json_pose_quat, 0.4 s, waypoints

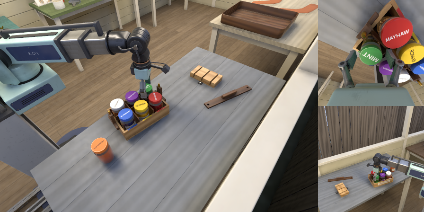R 361 -496 98, 0 0 -100, -84 -55 0, 78. Base. Camera 10 -925 621, 46 46 -76, 66 -75 -6
{"arm": {"position": [0.361, -0.496, 0.098], "rotation": [0.001, -0.879, 0.476, 0.003], "gripper": 0.078}, "base": [0.000, 0.000, 0.000]}

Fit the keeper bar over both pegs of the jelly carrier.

{"arm": {"position": [0.365, -0.499, 0.127]}}
